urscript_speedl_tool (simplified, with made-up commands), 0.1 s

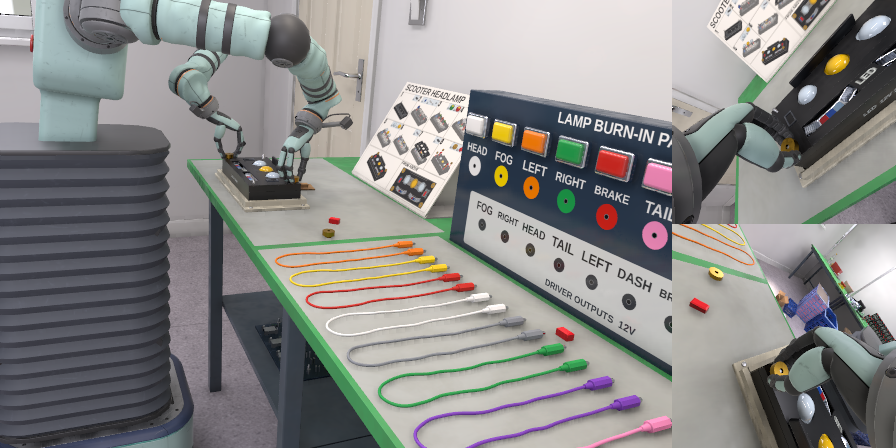R -71 315 1271, 1 100 0, -63 1 -78, 16, tips 12 24 104, 18 52 105, 3 54 105. L -252 314 1469, 2 100 3, -91 3 -42, 17, tips 13 -24 104, 18 -52 105, 3 -54 105. Base. Camera 381, 2 31 95, 100 -7 0

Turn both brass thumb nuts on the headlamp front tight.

right: speedl(in_tool([-0.007, 0.005, 0.000, 0.01, 0.01, 2.09]), a=5)
right: rq_move(250)
right: set_thumb([-0.011, -0.030, 0.010])
right: set_index([0.005, 0.025, 0.013])
right: set_middle([0.000, 0.000, 0.000])
left: speedl(in_tool([-0.011, -0.005, -0.001, 0.00, 0.03, 1.05]), a=5)
left: rq_move(249)
left: set_thumb([0.006, -0.019, -0.003])
left: set_index([0.000, 0.000, 0.000])
left: set_middle([0.000, 0.000, 0.000])
set_base([0.000, 0.000, 0.00])
